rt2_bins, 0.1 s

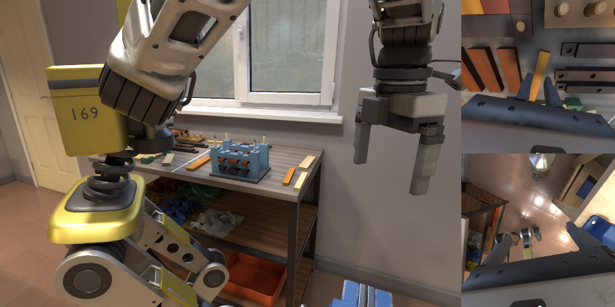R 398 -284 231, 0 0 -100, 0 -100 0, 110. L 20 747 33, -11 -8 -99, 60 -80 0, 25. Base. Camera 86 -614 402, 19 93 -33, 98 -21 -4

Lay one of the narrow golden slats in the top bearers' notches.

0 128 128 128 128 128 128 0 128 128 125 128 128 128 197 128 128 128
